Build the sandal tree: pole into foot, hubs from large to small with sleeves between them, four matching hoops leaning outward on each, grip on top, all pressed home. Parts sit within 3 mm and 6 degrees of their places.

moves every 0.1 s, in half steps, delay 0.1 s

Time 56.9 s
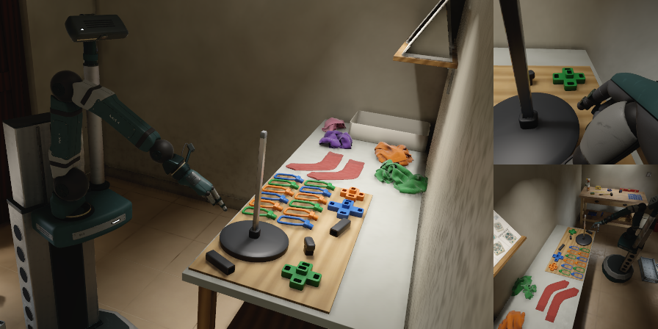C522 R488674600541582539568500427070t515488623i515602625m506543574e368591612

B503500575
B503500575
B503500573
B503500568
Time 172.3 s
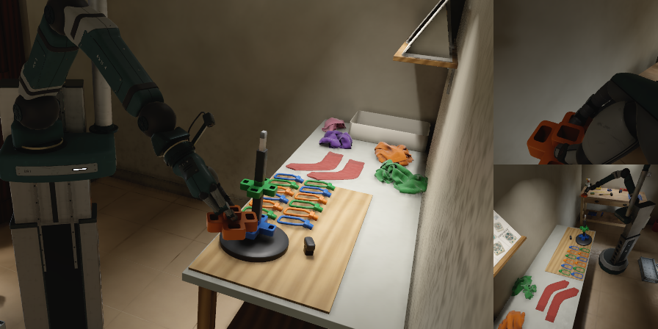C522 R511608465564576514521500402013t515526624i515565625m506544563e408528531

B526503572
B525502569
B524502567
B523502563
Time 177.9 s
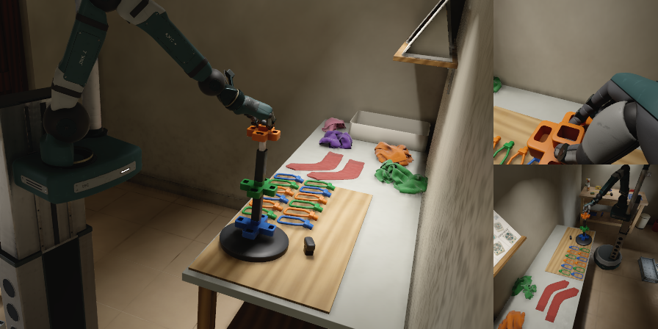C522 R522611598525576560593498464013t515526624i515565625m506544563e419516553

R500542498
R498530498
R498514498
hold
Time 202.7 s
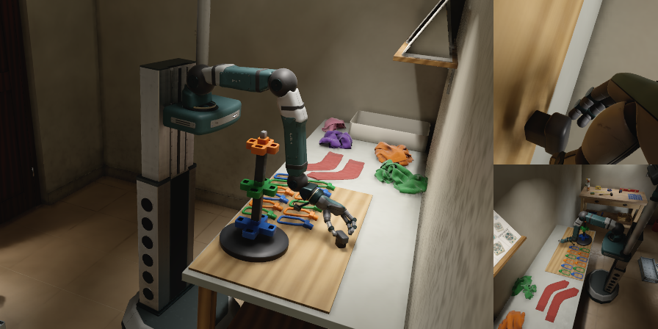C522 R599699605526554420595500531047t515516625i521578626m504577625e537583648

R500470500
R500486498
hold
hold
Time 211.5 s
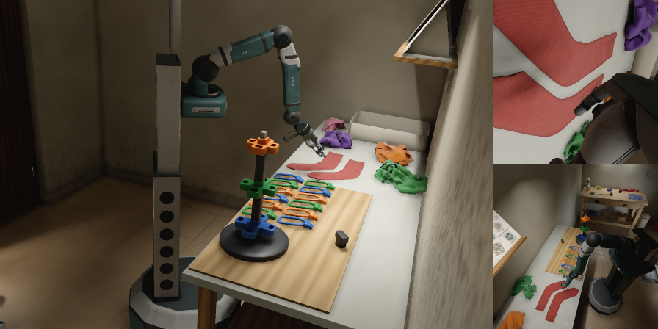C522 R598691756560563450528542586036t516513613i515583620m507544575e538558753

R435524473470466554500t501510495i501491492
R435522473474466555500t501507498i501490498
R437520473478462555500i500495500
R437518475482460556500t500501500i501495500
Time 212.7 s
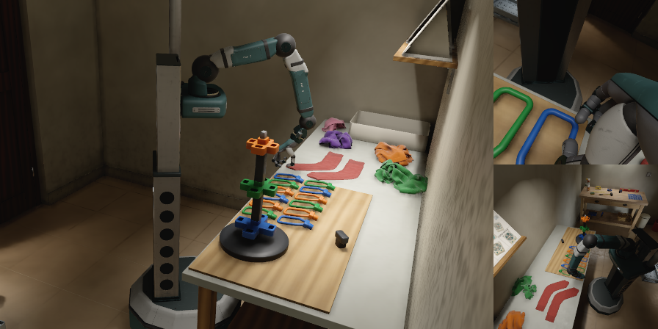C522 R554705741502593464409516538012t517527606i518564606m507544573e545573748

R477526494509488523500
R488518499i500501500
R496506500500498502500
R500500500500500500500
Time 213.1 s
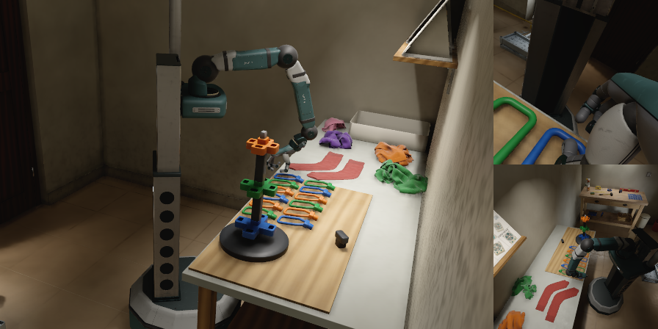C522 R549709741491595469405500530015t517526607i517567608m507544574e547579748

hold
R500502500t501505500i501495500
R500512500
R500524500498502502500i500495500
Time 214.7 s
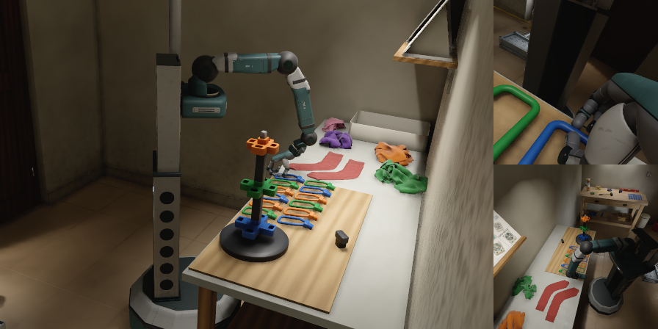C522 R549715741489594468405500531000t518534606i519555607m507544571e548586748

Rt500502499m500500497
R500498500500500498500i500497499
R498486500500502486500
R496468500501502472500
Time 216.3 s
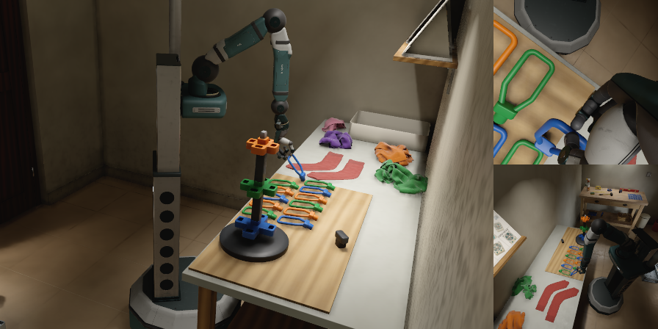C522 R562687736567568470445573541000t518534607i519554608m507544567e530543742

hold
R502500500501506508500t501504498i501497499
R504500500502510516500m500500499
R504500500500506518500
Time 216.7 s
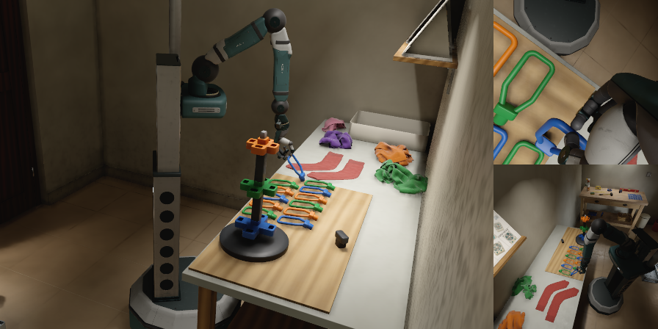C522 R562688736564570469443570543000t518534607i519554608m507544568e530543742

R504500500500500518500i500497498
R502500500500498518500t500503498m500500499
R502498498500498516500t500504498
R502486496499502508500t500503499
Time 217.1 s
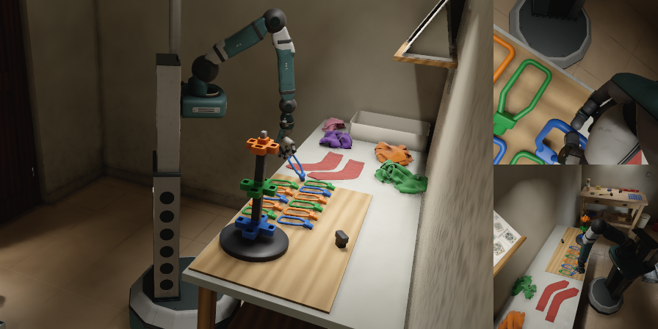C522 R563688736554578468435562543000t518535606i519555608m507544566e531544742

R501472492500510500500
R498472478501528488500
R496478464502548478500
R499482454505560475500
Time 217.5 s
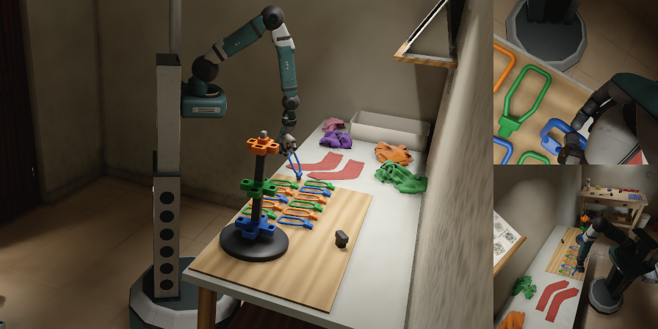C522 R562683732551576461444564552000t518534607i519554608m507544566e527539739

R499486450508566477500
R497488450508566479500t500504498i501496498m500501499
R496488448510564481500i501497498
R498488446510566483500
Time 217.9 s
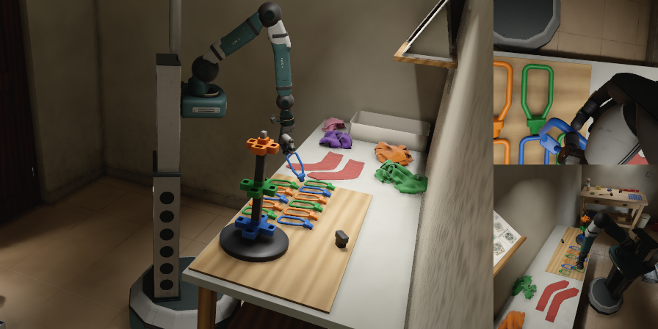C522 R561679720539571442487567573000t518534607i519554608m507544566e524537733

R496488444512566483500
R494488444512566485500
R494486442514566484500
R494486440515566486500
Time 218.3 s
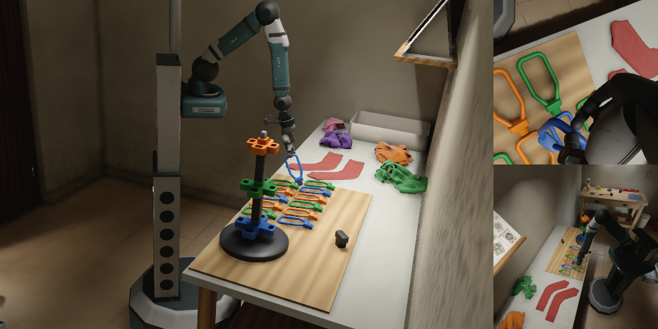C522 R560677708516574435533558574000t518534607i519554608m507545565e521535725

R492486441515564486500
R490486441515564486500
R486486441517566486500
R485486439517566488500
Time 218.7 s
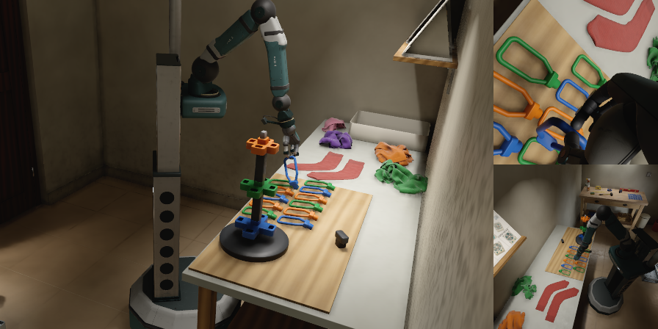C522 R557674696493581442571545554000t518534607i519554608m507545565e516533718

R483486437517566488500
R481488438517566488500
R479488438517566486500
R477486438517564486500
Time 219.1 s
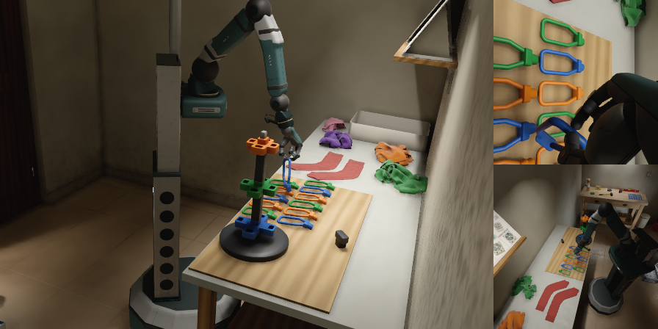C522 R553672684476589462593532516000t518534607i519554608m507545565e511532711

R475486438517564488500
R471486439517564488500
R469488439517566486500
R467488439517566486500
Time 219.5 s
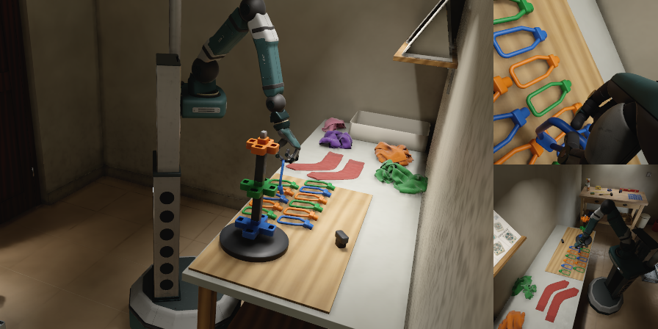C522 R547669672472595487593524472000t518534607i519555608m507545565e505531705

R465488441517564488500
R463488442517564488500i500497499
R462490442517566486500
R460490444517566486500
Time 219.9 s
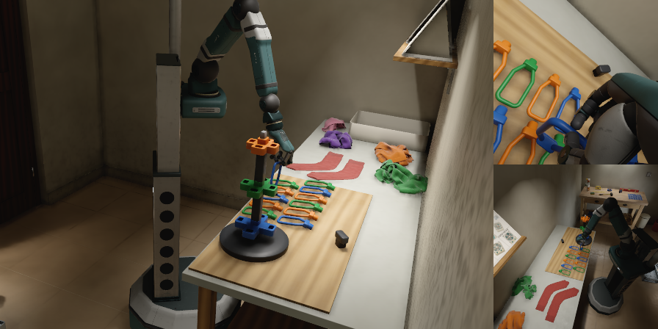C522 R541667661482598512571522433000t518534607i519555608m507545565e499530699

R458490444515566486500t501504498i501496498
R456490446515564486500t501503498
R454490447515564488500
R452492449515564488500i500497498
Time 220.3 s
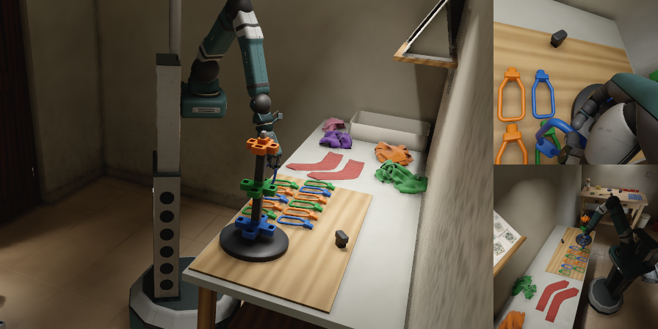C522 R533664650503596529533526409000t518534607i519554608m507545565e493530695

R450492451515566486500
R449492453515566486500t500504498i500496498
R447494455515566486500
R447494455513566487500
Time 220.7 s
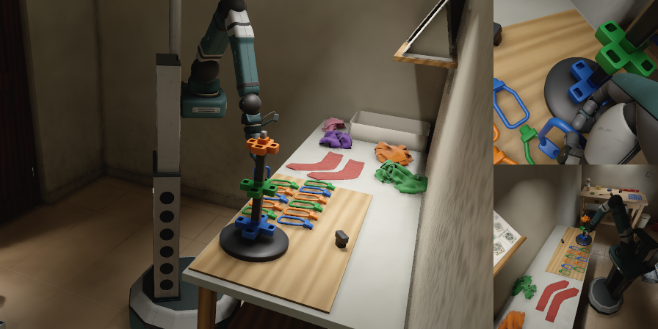C522 R524662640528591532489536407000t518534607i519554608m507545565e487530691

R447494455513566487500
R445496460513566489500
R446496462513566489500t501505498i501495497m500500499
R446496464513566489500t500506497m500500498
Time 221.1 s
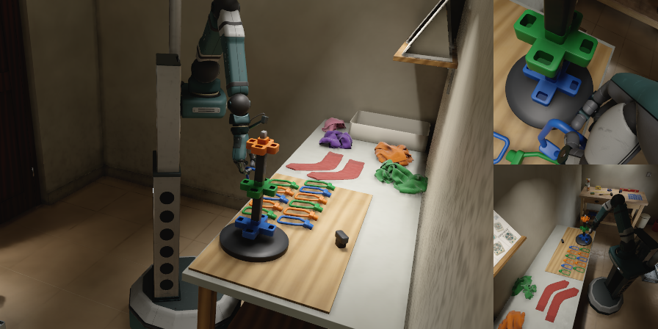C522 R514661630550584521450548428000t518534607i519554608m507545565e482531688

R446498466511566489500t500507497i501494496
R446500466511568489500i501493496
R446500466511568489500t501508496
R448502467509568489500
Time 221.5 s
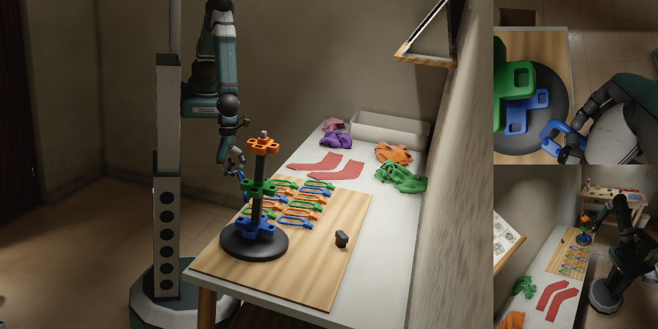C522 R503661622563578498427558465000t518534607i519554608m507545563e477532686

R450502469509568489500
R453506471509566489500
R457508471507564491500
R471512475505552491500
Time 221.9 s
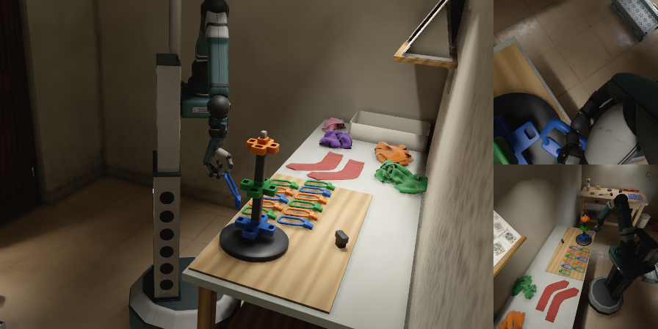C522 R492661614561574471425565508000t518534607i519554608m507545563e474534682

R484512482501536494500
R493508491500518498500
R498502496500506500500t500505497i501495497m500500499
Rt500503498i501497498
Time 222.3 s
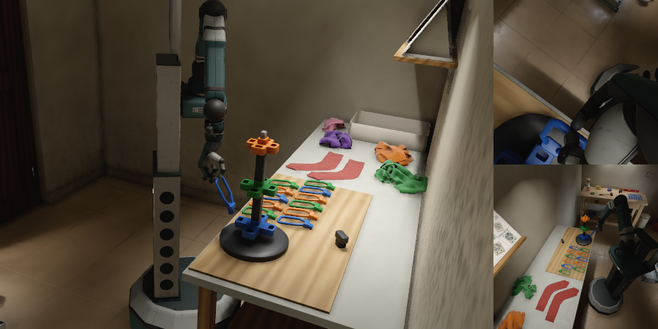C522 R489663610556572459431568526000t518534607i519554608m507545563e473536680

Rm500500501
R504500500
R519502494500498500500m499500502
R533504488
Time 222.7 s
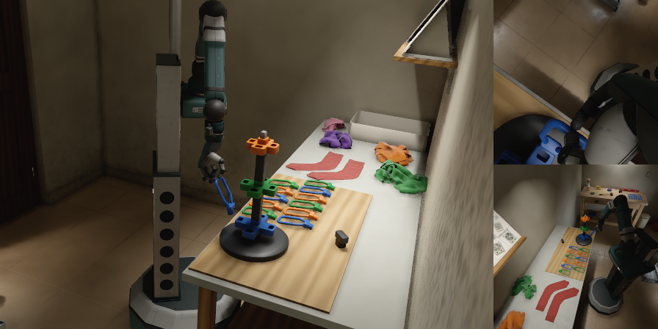C522 R490663610556572459431568526000t518534607i519554608m507545564e474536680

R535506486500498500500
R527504489500498500500
R514502497
hold
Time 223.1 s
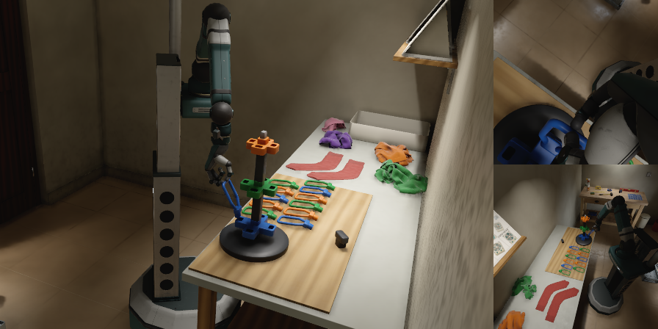C522 R496665607557572460431568525000t518534607i519554608m506545565e477538678

hold
R502504502500502500500
R502508504
R502508504500502500500
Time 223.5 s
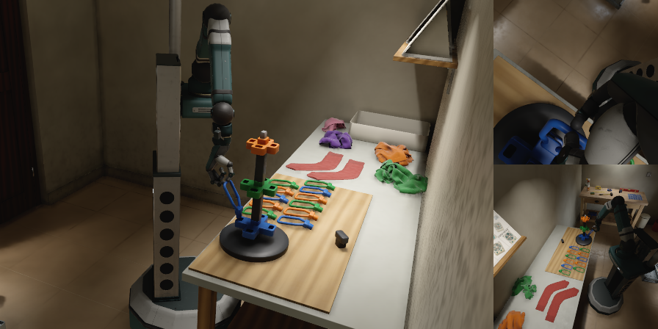C522 R497665608556572460431568526000t518534607i519554608m506545565e477539678

R502506502
R500508502
R500508500
R500508500
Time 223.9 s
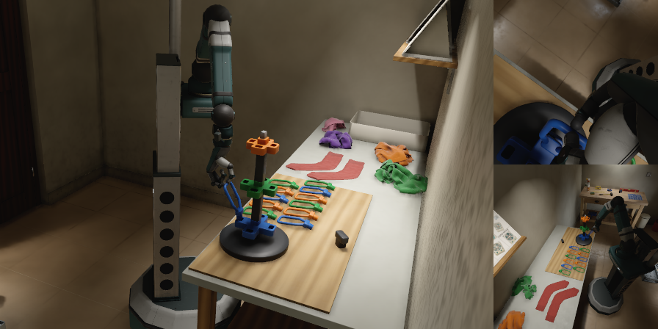C522 R497667608556572459432568526000t518534607i519554608m506545565e477540677

R500508500
R500506500
hold
hold
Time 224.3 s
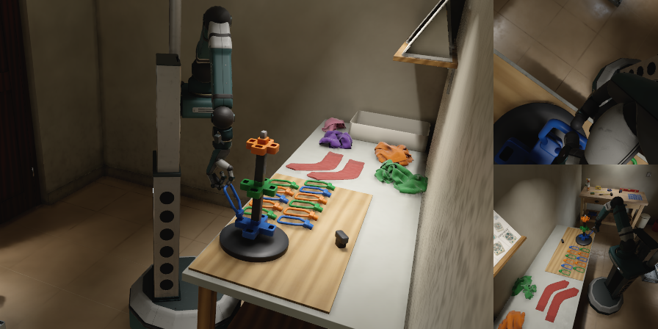C522 R497668608556572459432568526000t518534606i519554608m506545565e477541677

hold
R508498501500498500500
R516500502500496500500m500499501
R516508502
R510514501500498500500m500500501
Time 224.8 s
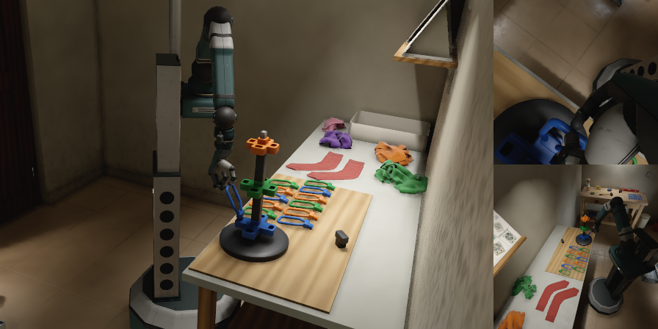C522 R499669608557572461431568525000t518534607i519554608m506544565e479541676

R504510500
R500504500m500500501
hold
hold
Rt500502499i500498499
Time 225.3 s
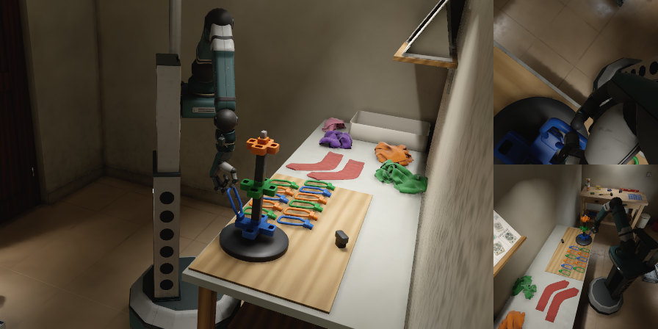C522 R500670608557572461431568524000t518534607i519554608m506544566e479542676

Rt500501500i500499500
Rt500499500i500501500
Rt500496501i500503500
Rt500494501i500506500
Rt499491501i498512500m500500503
Rt499495500m500500505
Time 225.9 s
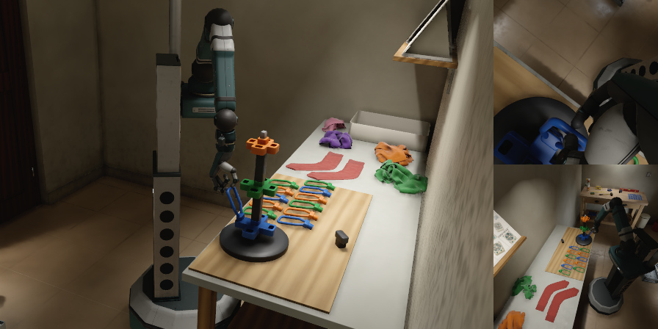C522 R500670608557572461431568524007t518529608i519559608m506544567e479542676

Rt499498499m500500506
hold
Rt500501499m500500503
hold
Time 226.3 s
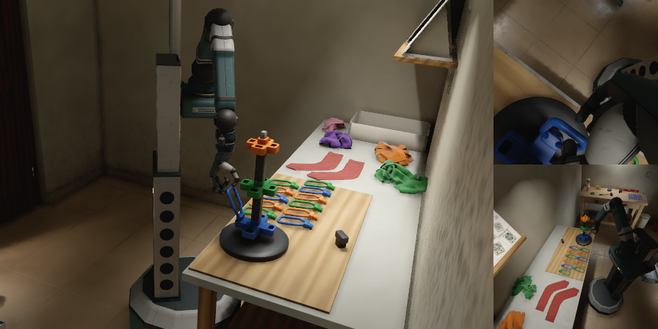C522 R500670608557572461431568524015t517526607i517568608m506544573e479542676

hold
R498498502
R487484509500502500500
R478472518500500500500
R483478532496476504500
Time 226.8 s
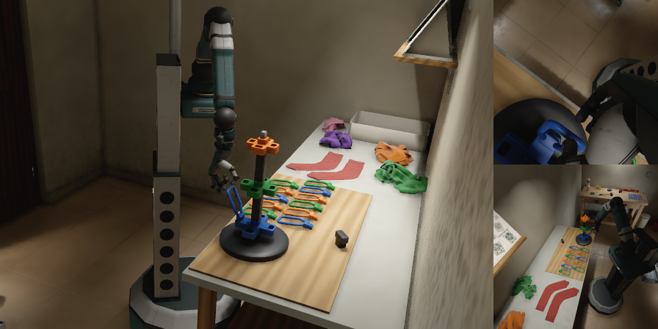C522 R497667610557572460431568525015t517526606i517568608m506544574e478539678

R497490545495450509500
R511500545497436510500
R521506542499430512500
R524510540499430512500
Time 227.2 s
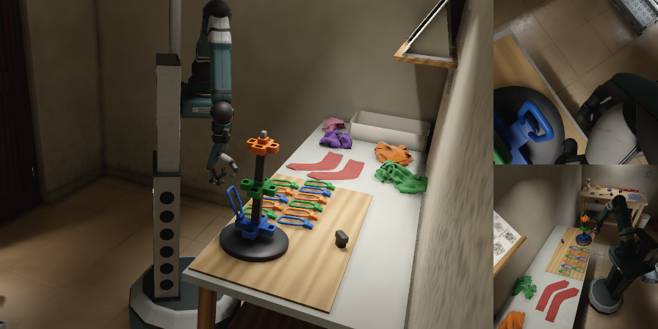C522 R499667621563576486423563490015t517526606i517568608m506544574e477535682

R528512539501430512500
R530512539503430512500
R533514541505428511500
R533514541505428511500
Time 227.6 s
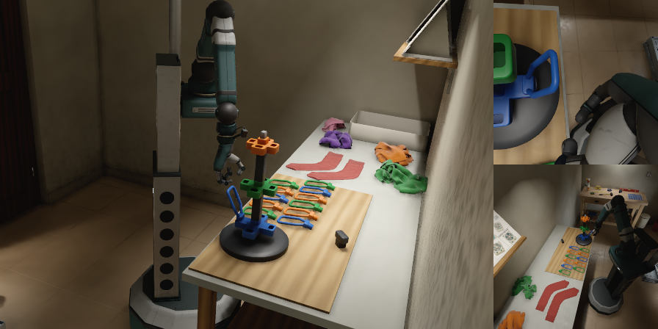C522 R505670631555581520434557451015t517526606i517568608m506544574e480536682

R534516539507430509500
R534516539507430509500
R534516539507430507500
R533518541509430507500
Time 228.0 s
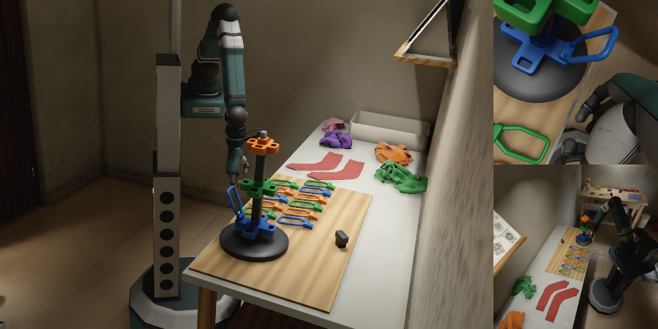C522 R511674640530582548464556426015t517526606i517568608m506544574e486538681

R533518541511432507500
R533518543511430507500
R533518543511430505500
R531520543513430505500
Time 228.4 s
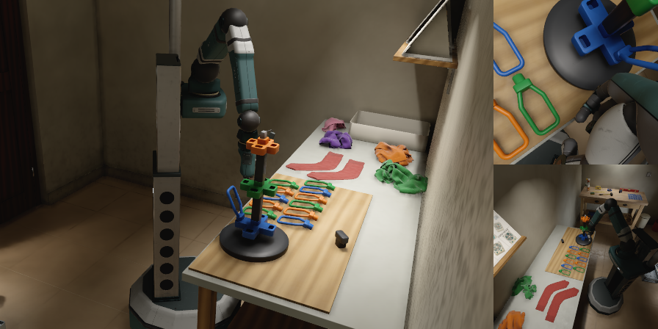C522 R517677650497579562503562421015t517526606i517568608m506544574e494542681

R529520543513430505500
R529520543512432503500
R527518543514432502500
R525520544514430502500
